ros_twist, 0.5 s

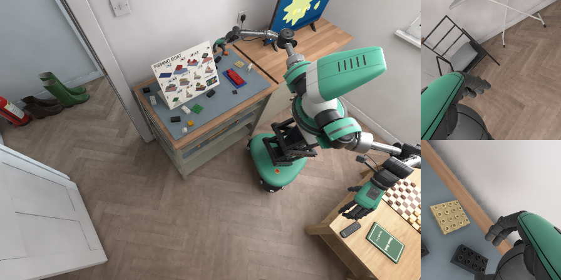R 425 -727 84, 0 -1 -100, 65 -76 1, 48, tips 15 15 124, 24 78 125, 6 78 126, -10 40 66, -22 39 59. L 245 500 265, 0 1 -100, -77 -64 0, 96, tips 15 12 123, 21 -106 124, 4 -106 125, -13 -107 122, -28 -104 102. Base. Camera 865 476 1054, -16 -44 -88, -96 26 4

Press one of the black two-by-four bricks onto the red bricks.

right_twist: {linear: {x: 0.010, y: 0.006, z: -0.079}, angular: {x: -0.01, y: -0.02, z: 0.05}}
right_gripper: {position: 0.048}
right_thumb: {thumb_x: 0.000, thumb_y: 0.000, thumb_z: 0.000}
right_index: {index_x: 0.000, index_y: 0.000, index_z: 0.000}
right_middle: {middle_x: 0.000, middle_y: 0.000, middle_z: 0.000}
right_ring: {ring_x: 0.000, ring_y: 0.000, ring_z: 0.000}
right_little: {little_x: 0.000, little_y: 0.000, little_z: 0.000}
left_twist: {linear: {x: 0.000, y: 0.000, z: 0.000}, angular: {x: 0.00, y: 0.00, z: 0.00}}
left_gripper: {position: 0.096}
left_thumb: {thumb_x: 0.000, thumb_y: 0.000, thumb_z: 0.000}
left_index: {index_x: 0.000, index_y: 0.000, index_z: 0.000}
left_middle: {middle_x: 0.000, middle_y: 0.000, middle_z: 0.000}
left_ring: {ring_x: 0.000, ring_y: 0.000, ring_z: 0.000}
left_little: {little_x: 0.000, little_y: 0.000, little_z: 0.000}
cmd_vel: {linear: {x: 0.000, y: 0.000}, angular: {z: 0.000}}
